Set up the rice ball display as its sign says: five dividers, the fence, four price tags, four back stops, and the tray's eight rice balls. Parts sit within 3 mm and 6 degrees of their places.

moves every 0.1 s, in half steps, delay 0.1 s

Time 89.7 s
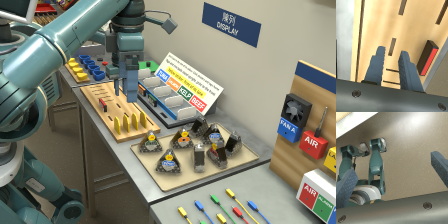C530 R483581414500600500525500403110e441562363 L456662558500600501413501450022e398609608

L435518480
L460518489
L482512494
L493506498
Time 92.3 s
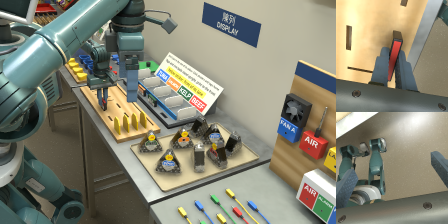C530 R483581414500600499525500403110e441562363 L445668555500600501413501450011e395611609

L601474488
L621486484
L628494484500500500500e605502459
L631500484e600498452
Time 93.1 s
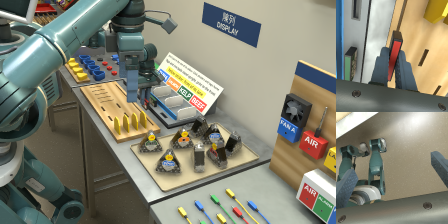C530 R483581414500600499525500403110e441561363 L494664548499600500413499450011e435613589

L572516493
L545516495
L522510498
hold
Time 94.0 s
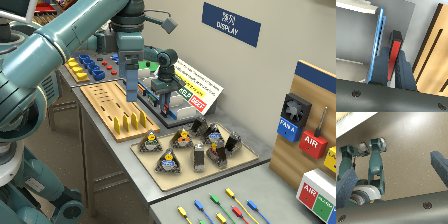C530 R483581414500600499525500403110e441561363 L508667546500600500413500450011e442614582

L500514500
L500518500
L500522500
L500526500
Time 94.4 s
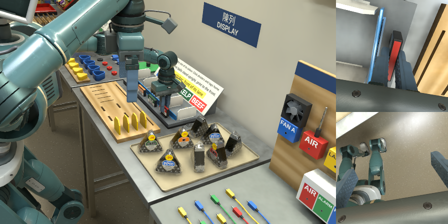C530 R483581414500600500525500403110e441561363 L508670547500600500413500450011e442616582

L500530500
L500538500
L500540500
L500536500
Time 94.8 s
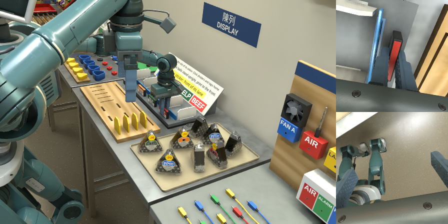C530 R482581414500600500525500403110e441561363 L508672546500600500413501450011e442617581

L500516500e497500503
L500498500e498490504
L500494500
L500492500
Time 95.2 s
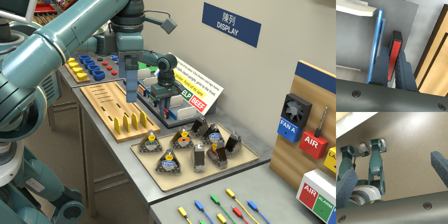C530 R483582414500600499525500403110e441562363 L508672546500600500413500450011e442616582

hold
hold
L500500500
hold
hold
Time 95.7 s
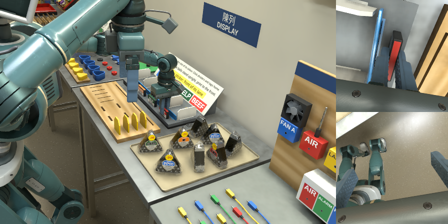C530 R483581414500600499525500403110e441561363 L508672546500600500413500450011e442616582

hold
L500500500500500500510
L500500500500500500508
hold
hold
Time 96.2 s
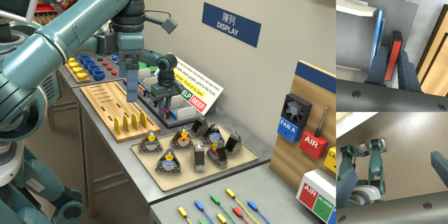C530 R483581414500600500525500403110e441561363 L508672546500600500413500450019e442616582

L498498501
L500482500
L499460498
L492440491
L483428483
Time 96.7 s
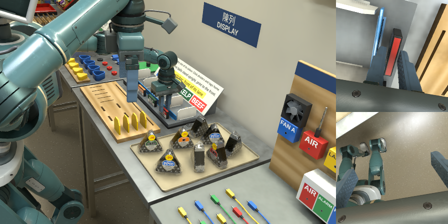C530 R483581414500600500525500403110e441561363 L508666546500600500413500451019e442613582

L459440459
L433464433
L424490425e493498508
L430504433e498504501
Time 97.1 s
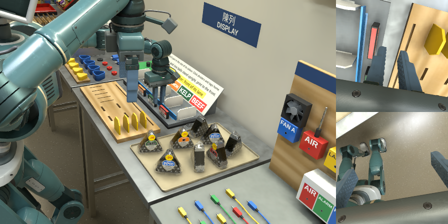C530 R483581414500600500525500403110e441561363 L497656536500600501413501451019e440610584

L450512451e498504501
L469516468e502510496
L485512484e500506500
Le500504500
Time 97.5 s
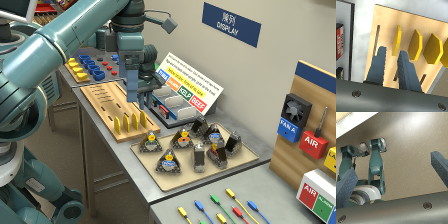C530 R483581414500600500525500403110e441561363 L488658527500600501413501451019e440611584

hold
L500500500
hold
hold
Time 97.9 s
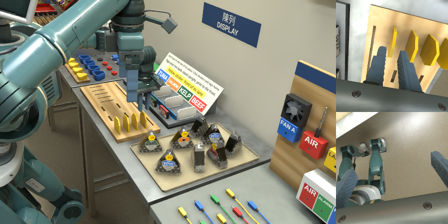C530 R483581414500600499525500403110e441561363 L488658527500600501413500451019e440611584

L500514500
L500528500
L501536502
L501534502
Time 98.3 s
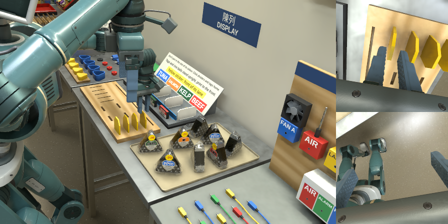C530 R483581414500600500525500403110e441562363 L488662526500600501413500451019e440614584

L500528500
L500518500
L500510500
hold
